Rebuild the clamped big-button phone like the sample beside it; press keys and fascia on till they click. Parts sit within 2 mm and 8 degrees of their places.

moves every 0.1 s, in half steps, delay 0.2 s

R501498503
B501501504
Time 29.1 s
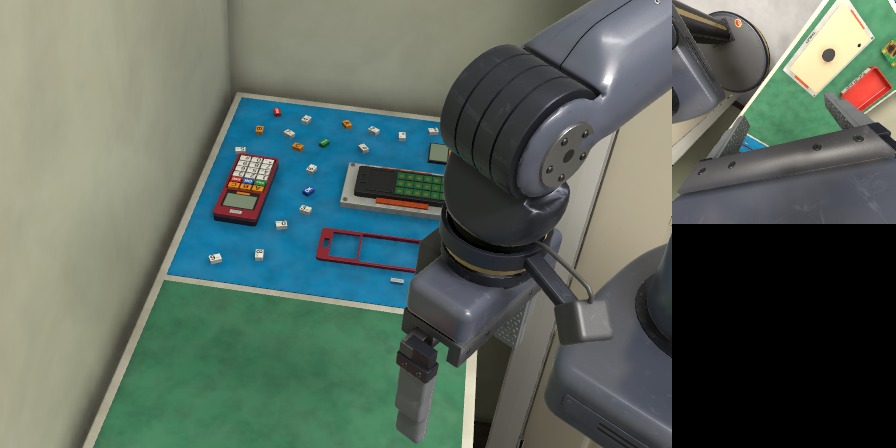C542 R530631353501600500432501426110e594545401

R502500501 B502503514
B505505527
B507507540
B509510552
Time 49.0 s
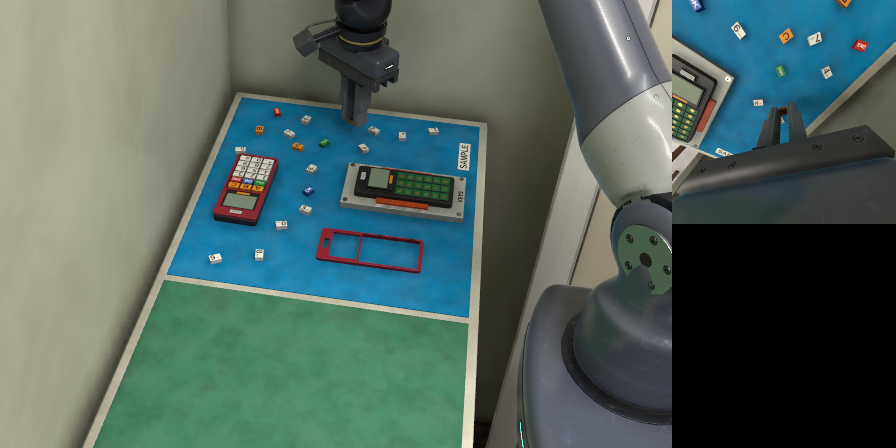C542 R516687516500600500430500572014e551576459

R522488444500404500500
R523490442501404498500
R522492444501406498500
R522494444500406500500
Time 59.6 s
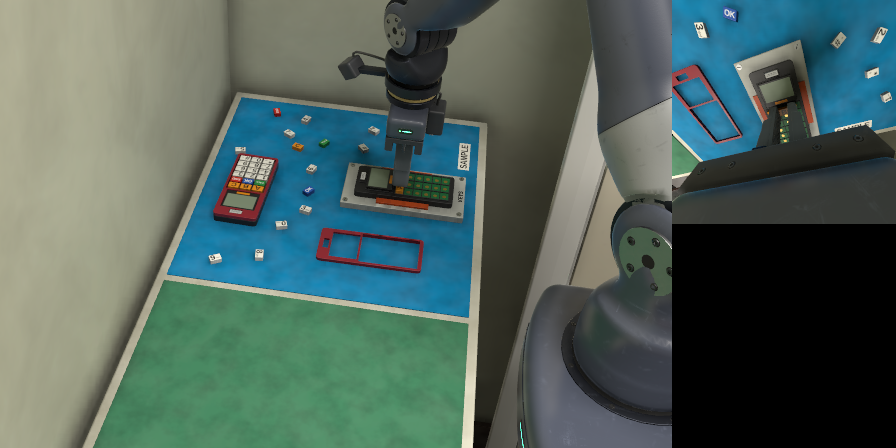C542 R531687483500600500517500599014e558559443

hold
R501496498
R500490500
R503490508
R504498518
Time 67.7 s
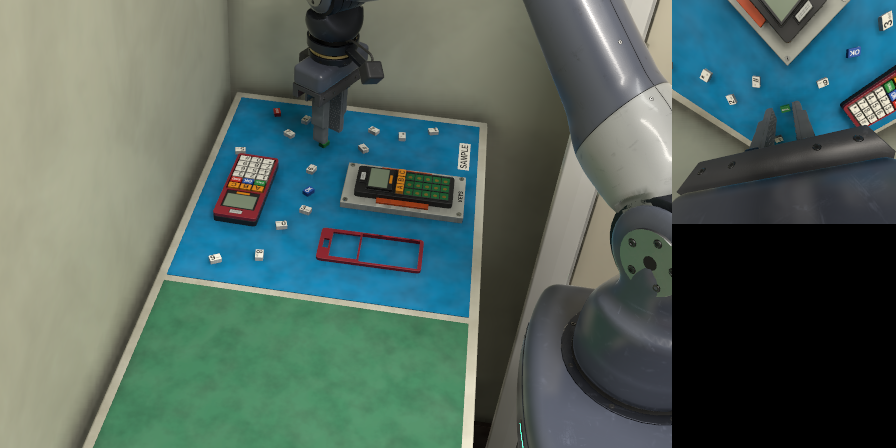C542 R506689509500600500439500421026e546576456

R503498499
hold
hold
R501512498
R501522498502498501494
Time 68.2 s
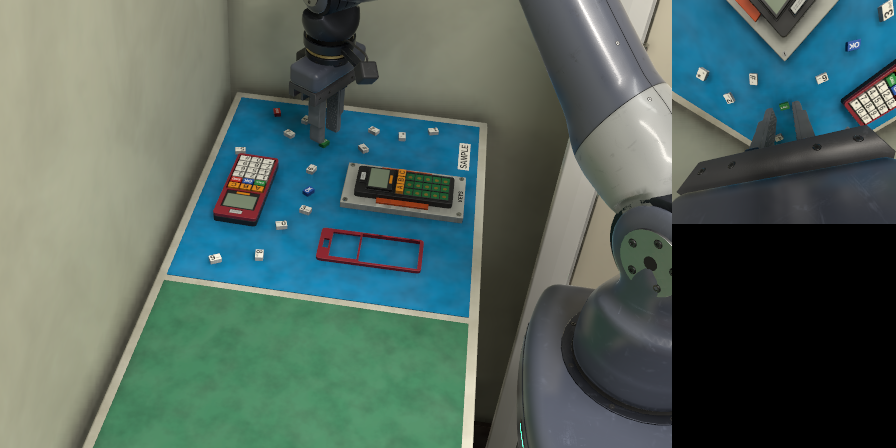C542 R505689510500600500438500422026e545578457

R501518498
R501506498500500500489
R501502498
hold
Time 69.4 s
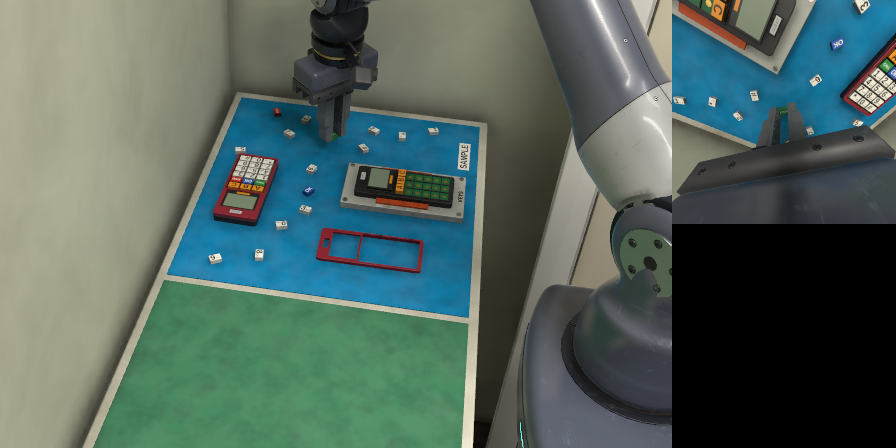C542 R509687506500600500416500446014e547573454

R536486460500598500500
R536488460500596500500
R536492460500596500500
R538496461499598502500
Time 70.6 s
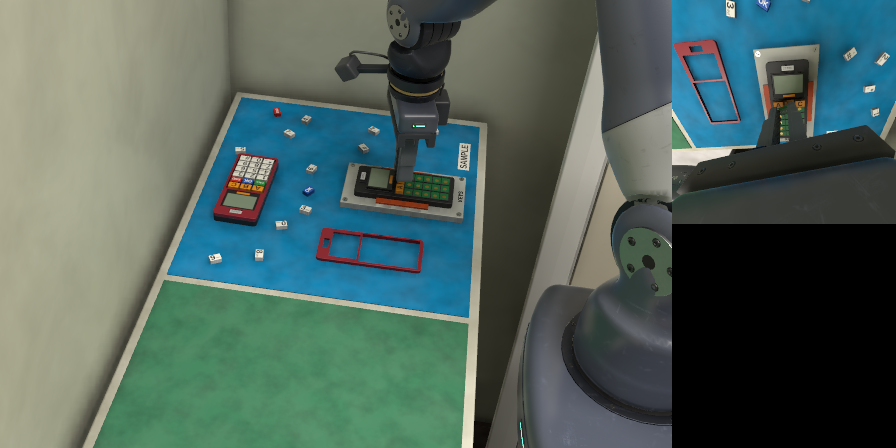C542 R531684481500600500493500600014e560556439

hold
hold
R500506500
R500514500
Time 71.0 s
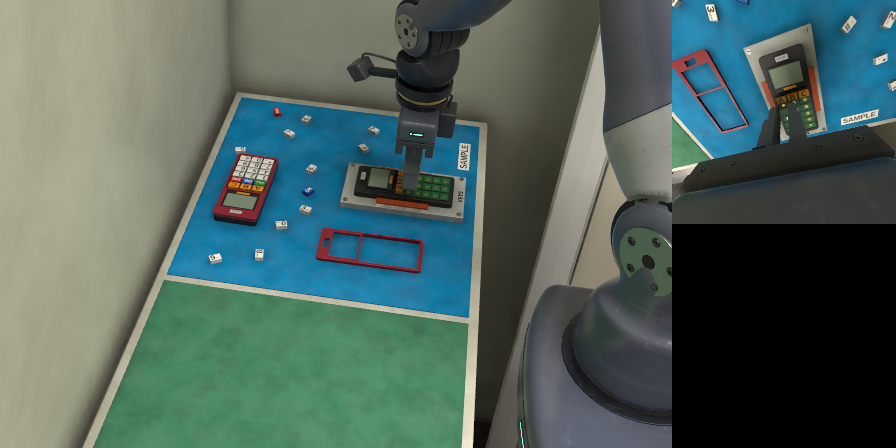C542 R534685479500600500516500599014e561556439

R500514500
R500508500500500500505
R501502498
hold
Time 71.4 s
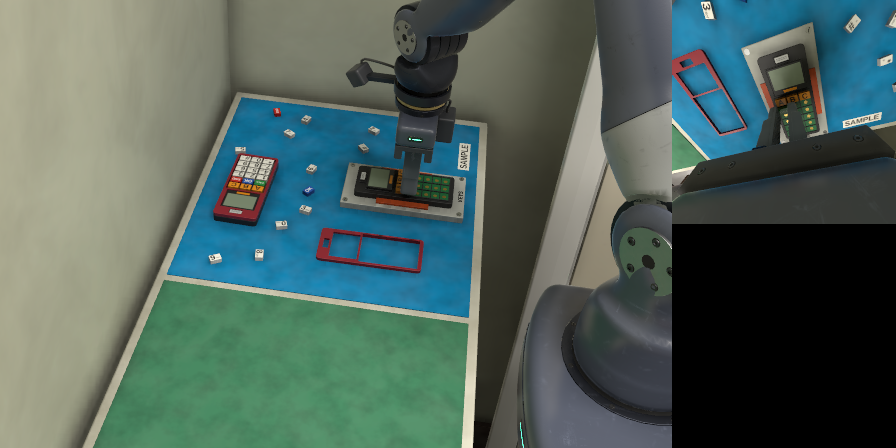C542 R534687479500600500516500599014e560557441

R500494500
R500488504
R503492513
R505504521
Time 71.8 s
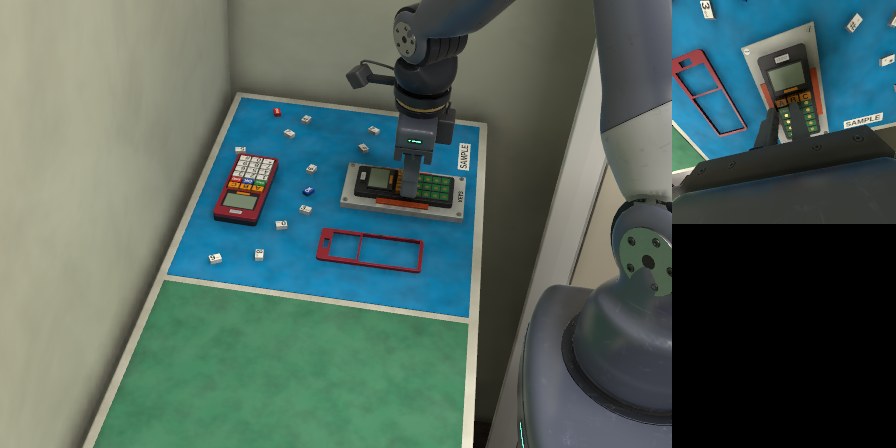C542 R534687479500600500516500599019e560557441

R503518515
R502524505
R500520500
hold
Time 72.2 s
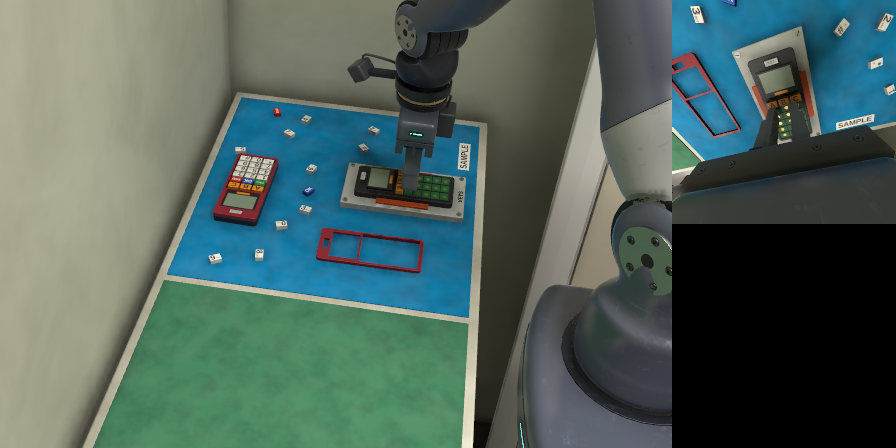C542 R534687482500600500516500599019e560558443

R500520500501500498500
hold
hold
R500500500
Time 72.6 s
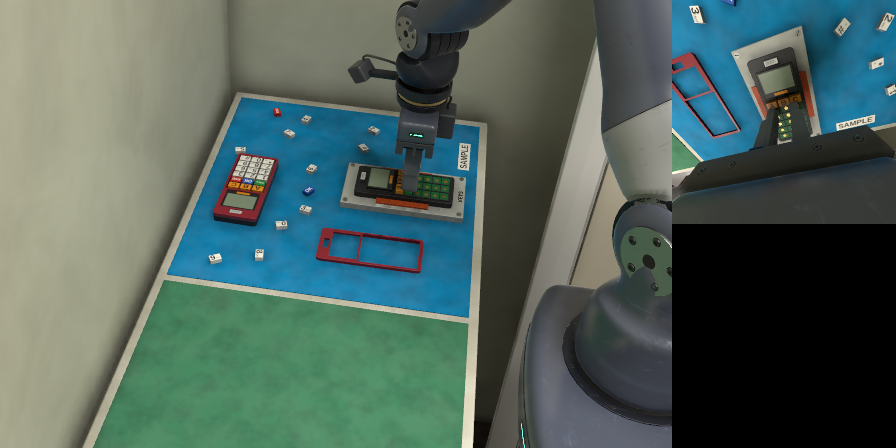C542 R534688482499600500516500599019e560558443

R496484500501496498503
R476474499501480498500
R452476498500458500500
R426486500500438500500
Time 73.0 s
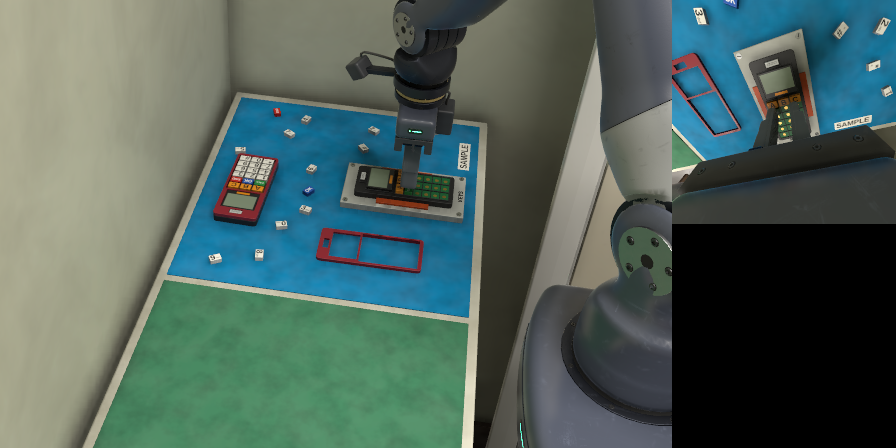C542 R533686482500600500513500599022e560558442

R410496501500424500500
R403508500500418500500
R404518498500420500500
R420526499500432500500
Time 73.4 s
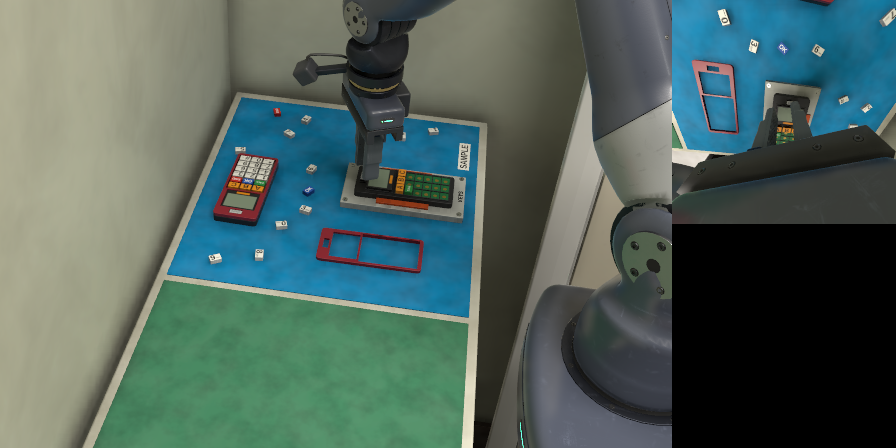C542 R517683482500600500465500594022e554560440

R440530499501448503500
R467520499501470503500
hold
hold
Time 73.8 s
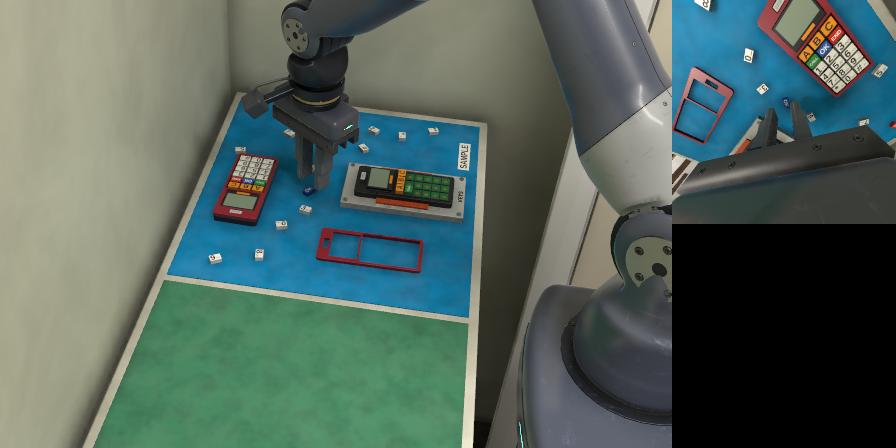C542 R501689482500600500427500568022e543567442

hold
R502498501500500500500
hold
R501506498
R501518498
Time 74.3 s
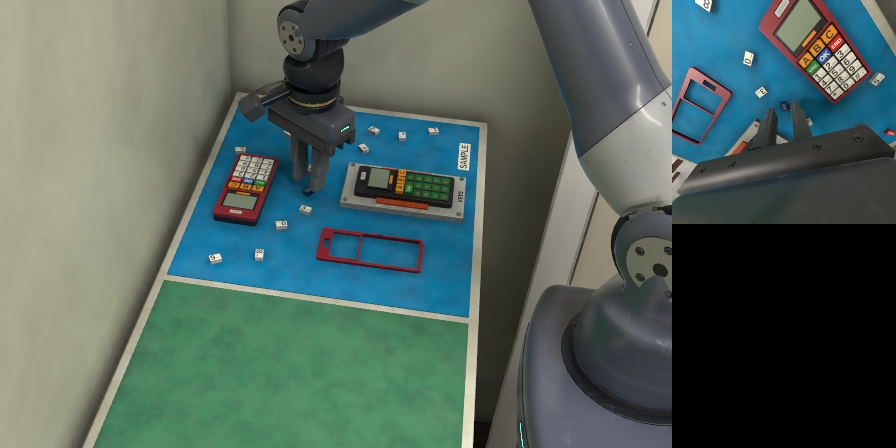C542 R500689482500600500426500567022e542568442

R502520501500500500494
R502514501
R503504499500500500488
R501500498
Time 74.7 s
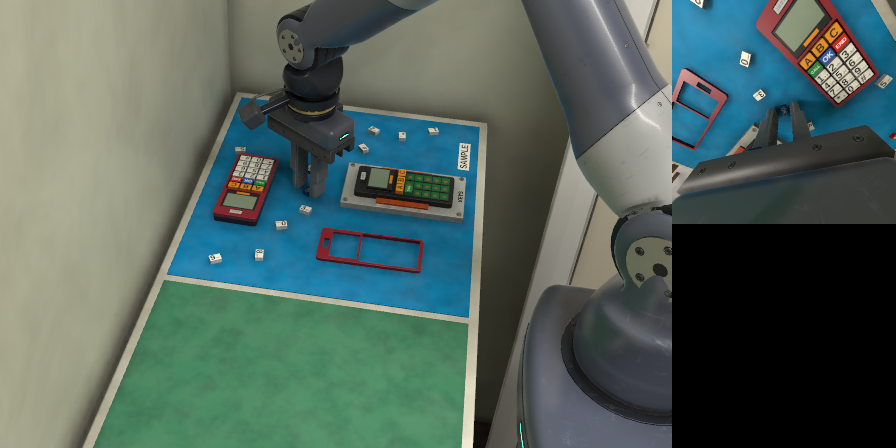C542 R500692482500600500426500567020e541569444

hold
hold
R502494501
R503482499
R514470498500494500500
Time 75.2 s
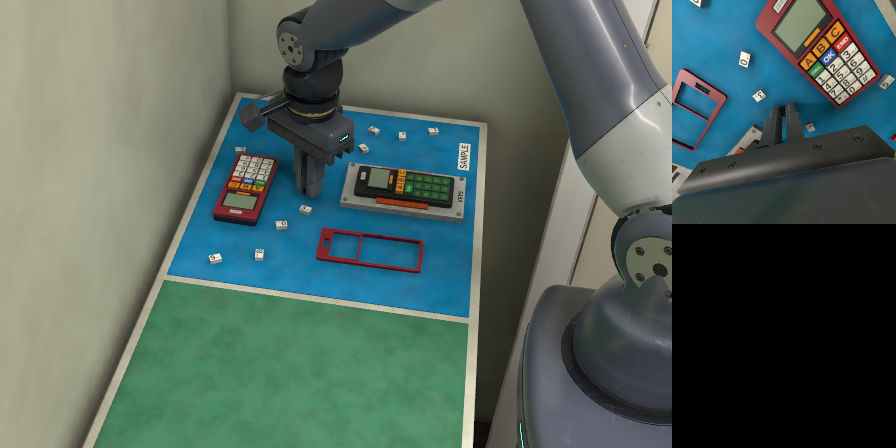C542 R500693482500600500426500567009e540570444

R538458499500482500500
R564456501500470500500
R585460501500460500500
R596472502500454500500
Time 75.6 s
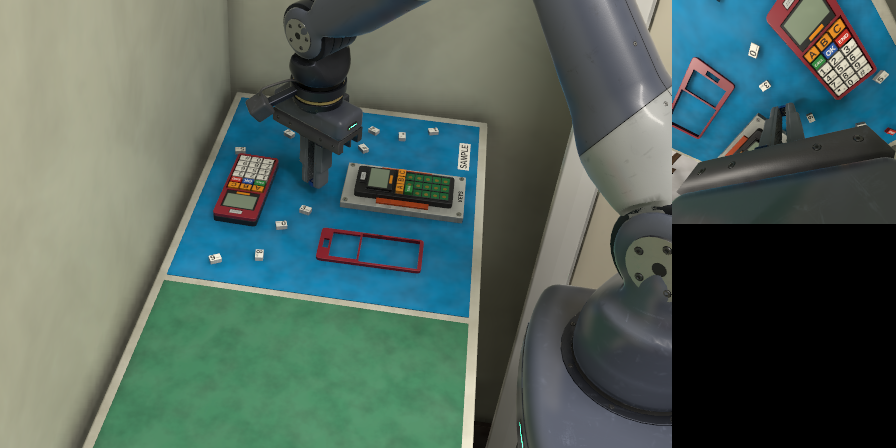C542 R504687482500600500422500563009e544566442

R598488501500452500500
R589506501501456498500
R572520500501464498500
R549522500499474497500
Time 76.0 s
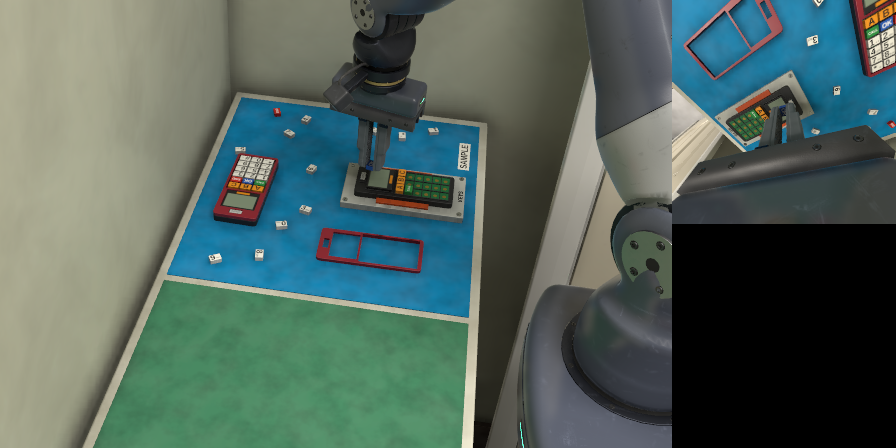C542 R524681482499600500406499534009e557558439

R522512500
R505502498500498500500
hold
hold
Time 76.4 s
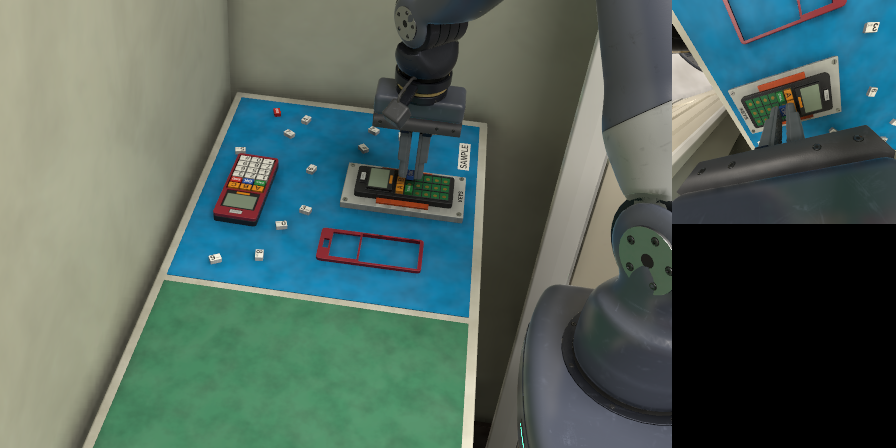C542 R534685483500600500401500516009e561557441

R500506500
R500514500
R500514500
R501508498500500500505
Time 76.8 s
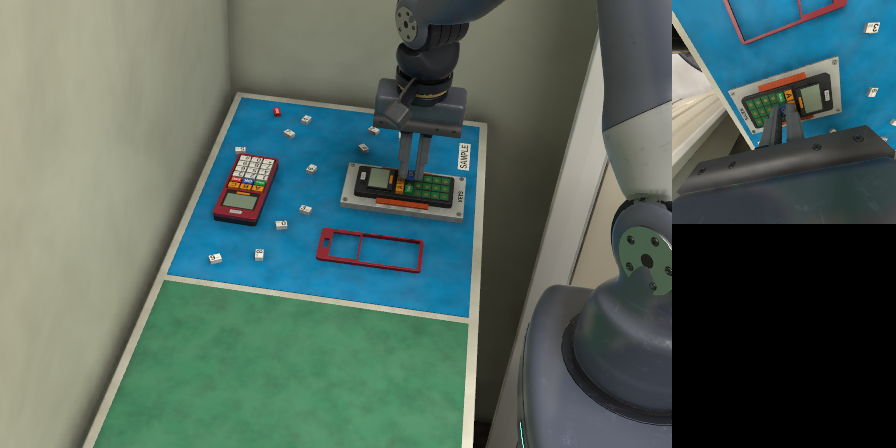C542 R534685482500600500401500516009e561557441

R501502498
hold
hold
hold
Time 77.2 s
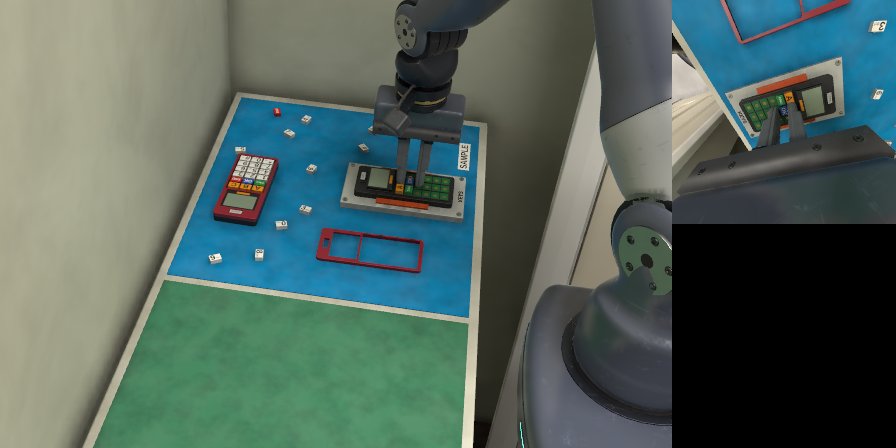C542 R534687482500600500401500516014e560558443

R503492499
R505488498
R513494497
R517506497
R513516497
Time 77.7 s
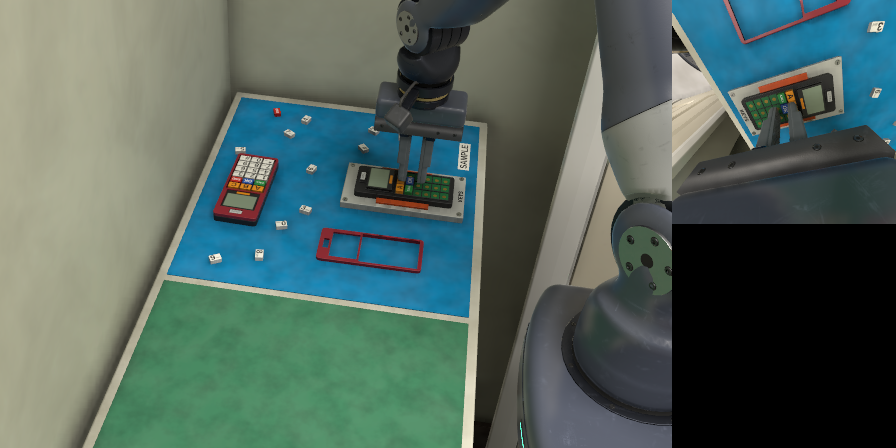C542 R535686482500600500401500516014e561558442

R505522498
R501520498
R501518498
hold
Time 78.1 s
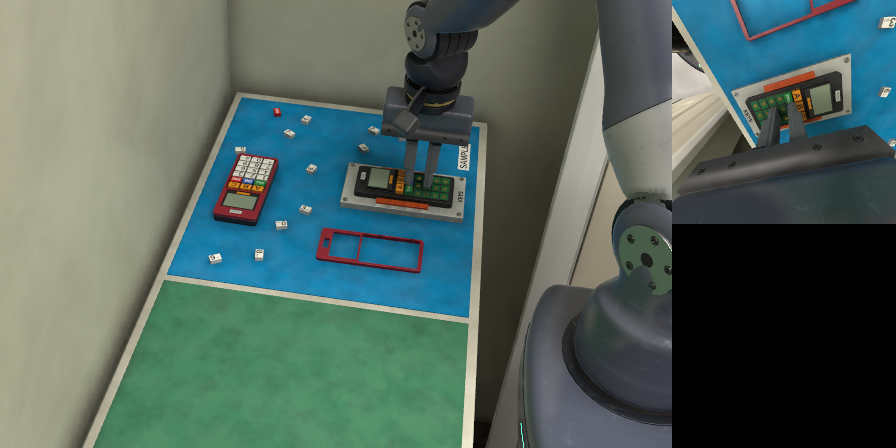C542 R537688482499600500401499516014e561558443

hold
R503500499
R498484504499498497508
R478478520501494498500
R455482540501490498500
